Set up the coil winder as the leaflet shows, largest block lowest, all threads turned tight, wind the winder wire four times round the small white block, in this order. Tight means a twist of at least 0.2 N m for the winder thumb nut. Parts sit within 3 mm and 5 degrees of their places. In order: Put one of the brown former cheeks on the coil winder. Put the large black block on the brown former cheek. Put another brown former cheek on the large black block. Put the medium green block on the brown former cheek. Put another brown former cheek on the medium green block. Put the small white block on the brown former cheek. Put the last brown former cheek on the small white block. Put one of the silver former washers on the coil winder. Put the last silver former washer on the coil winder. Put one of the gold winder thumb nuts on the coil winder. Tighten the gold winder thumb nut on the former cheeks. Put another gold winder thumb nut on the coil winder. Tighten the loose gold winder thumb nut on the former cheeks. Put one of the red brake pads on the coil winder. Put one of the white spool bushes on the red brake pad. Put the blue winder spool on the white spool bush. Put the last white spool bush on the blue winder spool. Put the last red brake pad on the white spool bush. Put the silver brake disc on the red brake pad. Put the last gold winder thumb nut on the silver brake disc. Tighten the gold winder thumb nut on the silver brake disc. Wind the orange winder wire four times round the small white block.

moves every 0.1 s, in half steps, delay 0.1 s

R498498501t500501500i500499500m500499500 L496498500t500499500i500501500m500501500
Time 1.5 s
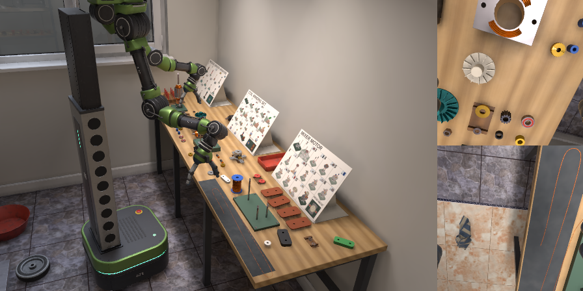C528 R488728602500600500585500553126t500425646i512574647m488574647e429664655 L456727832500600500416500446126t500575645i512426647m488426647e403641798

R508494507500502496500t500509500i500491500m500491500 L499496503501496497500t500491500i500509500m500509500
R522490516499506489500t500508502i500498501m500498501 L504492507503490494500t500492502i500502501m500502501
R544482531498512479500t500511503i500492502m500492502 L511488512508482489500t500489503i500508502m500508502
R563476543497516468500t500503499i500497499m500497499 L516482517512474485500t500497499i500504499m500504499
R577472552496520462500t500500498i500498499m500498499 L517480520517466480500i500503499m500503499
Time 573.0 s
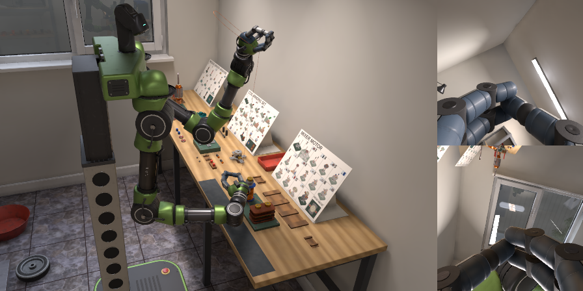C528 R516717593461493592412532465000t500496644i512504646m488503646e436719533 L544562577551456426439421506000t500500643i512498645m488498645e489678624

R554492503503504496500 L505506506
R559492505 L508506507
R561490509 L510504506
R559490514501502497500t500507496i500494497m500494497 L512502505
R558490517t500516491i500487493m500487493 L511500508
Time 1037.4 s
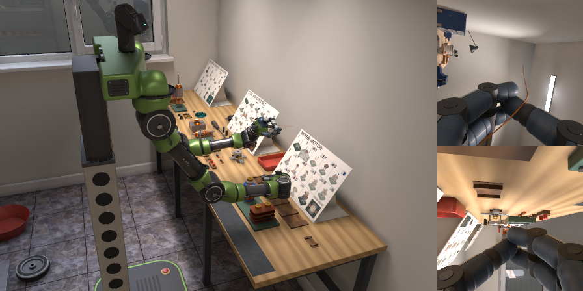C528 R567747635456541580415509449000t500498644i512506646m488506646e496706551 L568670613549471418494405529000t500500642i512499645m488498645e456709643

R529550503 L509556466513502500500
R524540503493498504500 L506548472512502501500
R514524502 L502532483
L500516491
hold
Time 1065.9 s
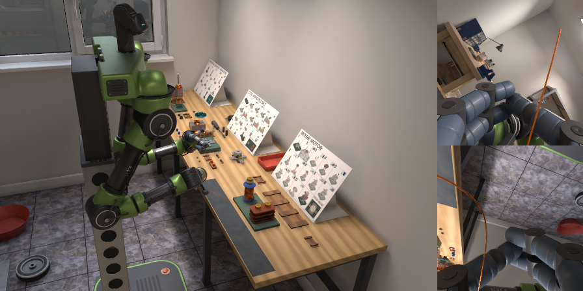C528 R473733595469574559428522435000t500502642i512504645m488504645e404704507 L487694618553481418446418484000t500505644i512496647m488496647e392717627

L476534497502490504500
L475534491498490505500
L476530488496490509500
L481520485485496515500
L487506489476502519500
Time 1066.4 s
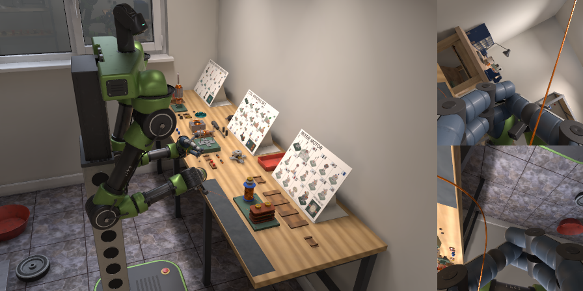C528 R473733595469574559428522435000t500502642i512504645m488504645e404704507 L483701617559482422449416481000t500504644i512496646m488496646e385715622

L494496492467508524500
L497492495464512526500
L498490496462514527500
L498490496464514526500
L499492498466512522500
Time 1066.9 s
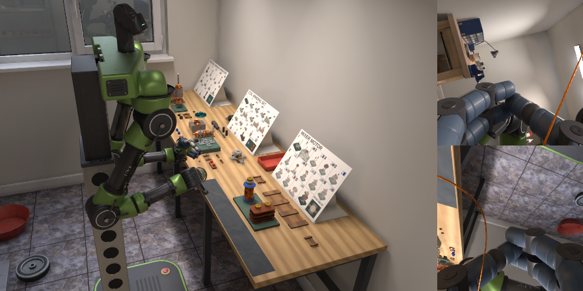C528 R473733595469574559428522435000t500502642i512504645m488504645e404704507 L481700616558475423464407503000t500504644i512496646m488496646e380713622

L499494498472510519500
L499496498481506512500t500499500
Li500503499m500503499
hold
hold
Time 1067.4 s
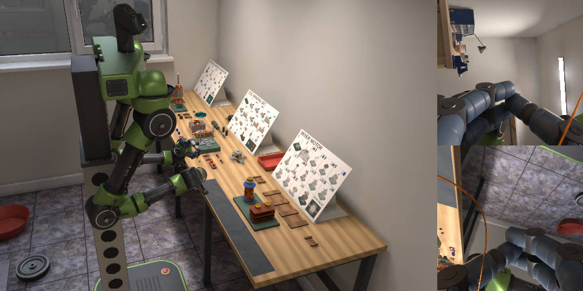C528 R473733595469574559428522435000t500502642i512504645m488504645e404704507 L481699615557469424475405519000t500504644i512496646m488496646e377712623

Lt500499500
L498498501498500501500
R502498504 L498490501493504504500
R505498504 L496482502487508509500
R509500509 L495472503479514516500
R510500511 L493466504474518518500
R511500512501498497500 L494462505469520523500
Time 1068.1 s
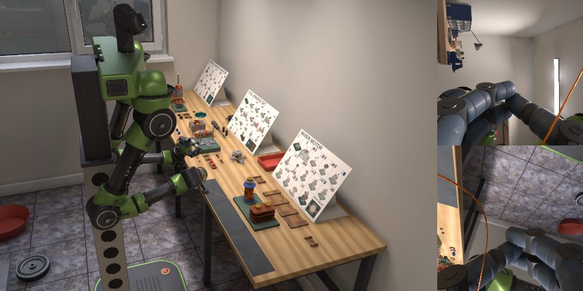C528 R474733595469574559428522435000t500502642i512504645m488504645e405704507 L481696615555467423479406526000t500504644i512496647m488496647e375711623

R514498513 L494460505469520523500
R520500517501496497500 L493454508474516518500t500491496i500509496m500508496
R527500522503496496500 L494448510480512513500t500484491i500515492m500515492
R535498527503494496500 L495444512487508509500t500481489i500518491m500517491
R539498527503494496500 L496446514
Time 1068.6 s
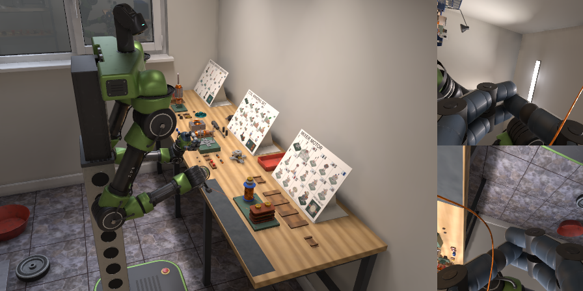C528 R477733598469574559429524434000t500502642i512504645m488504645e409707509 L479688617551460424497411545000t500502643i512497646m488497646e372710623

R543496527502494495500t500512492i500487493m500488494 L498452514495504503500
R544496524503494494500t500506496i500492496m500493497 L499458516
R546494523503494494500t500499500i500498499m500498499 L503464514496502500500
R545492521502494495500t500495502i500502501m500502501 L503466514
R545490521503494496500 L505470513497502499500i500515491
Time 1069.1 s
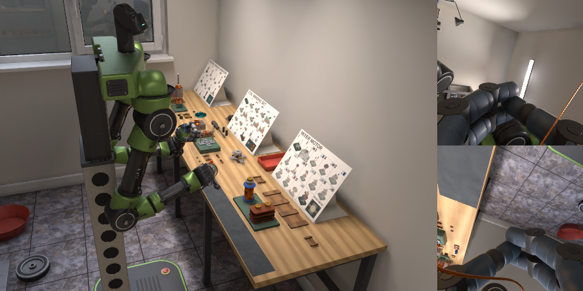C528 R486732604469574559433527431000t500500642i512504646m488505645e418713515 L479678620549458424501412548000t500501642i512499646m488498646e372709621

R546488519503494496500t500497501i500501500 L507472512
R546488519503494496500m500501500 L508476511
R547486516502494495500 L507476510
R546484514502494495500t500500501 L509478509
R545482513502494495500t500508496i500494497m500494497 L509478509497500499500
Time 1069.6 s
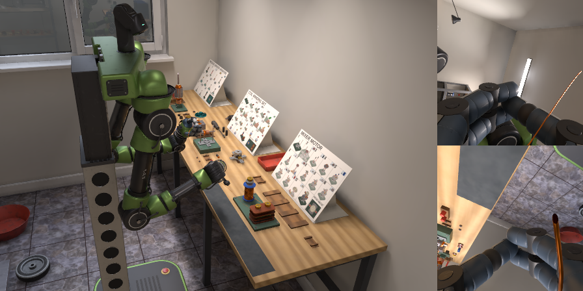C528 R495730608469574559437530429000t500498643i512506646m488506646e428717522 L481673622549457424501413549000t500501642i512499645m488498646e375710621

R545480513502496495500t500515492i500487494m500488494 L511480508
R544482511503496496500t500518489i500484492m500484492 L513482507
R541482510503496496500 L512486505
R533484507503496496500t500516491 L509488504
R521490505
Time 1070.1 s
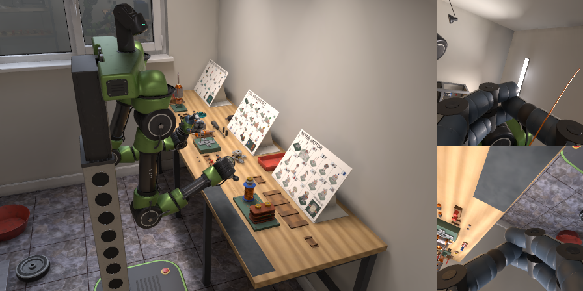C528 R504727610469574559440533427000t500503641i512504645m488504645e438719528 L483669624548456424501413550000t500501642i512499645m488498646e377712622

Rt500515491
hold
hold
hold
hold
R499498498 L501494502
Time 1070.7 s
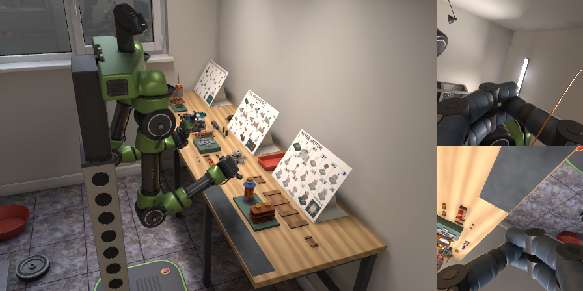C528 R507726611469574559441534427000t500503642i512504645m488504645e441719530 L484668624548456424501414550000t500501642i512499645m488498646e378712622

R497498495 L504488503
R495498494 L505480504499500498500
R494498492 L506476503
R494496492 L506472503
R493496490 L507470505
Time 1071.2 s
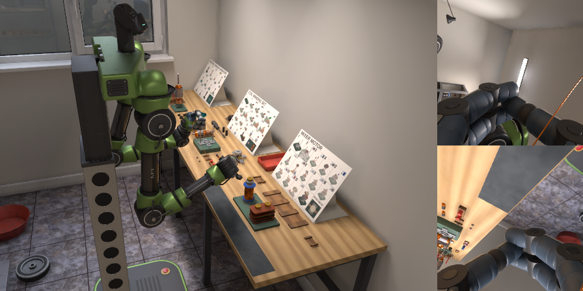C528 R507726610469574559441534427000t500503642i512504645m488504645e440719529 L485665625548456424500414551000t500501642i512499645m488498646e379713623

R493496490 L507470505
R493498490 L507470505497498499500
R494498492 L507472505
R494496492 L507472505
R494496492t500513491 L505474504
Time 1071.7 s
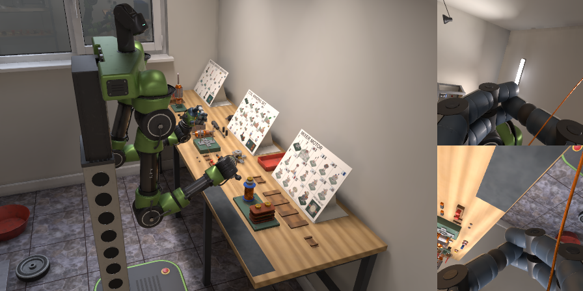C528 R506725608469574559442534427000t500503642i512504645m488504645e439719529 L487659626548455425500414551000t500501642i512499645m488498646e382714624

R495496494t500508494i500490495m500491495 L505478504
R495498496t500502498i500495498m500496498
Rt500496501i500501500m500501500
Rt500495502i500502501m500502501
Rm500502501
hold
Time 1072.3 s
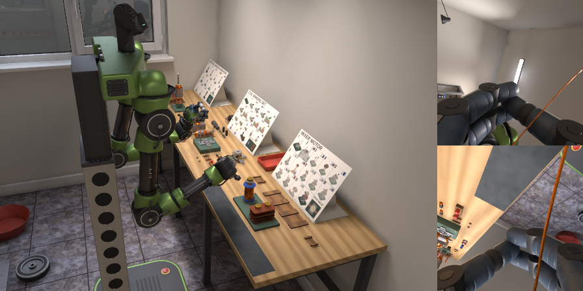C528 R505725607469574559441534427000t500499642i512505646m488506646e438719528 L488656627549455425499414552000t500501642i512499645m488498646e384715625

Rt500497501i500501500
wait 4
R510498502 L508490498
R522496504503500501500 L520478499
R539494509506500503500 L537466501
R549492511507500505500 L547458503
R557492513507500505500 L556454504502498499500
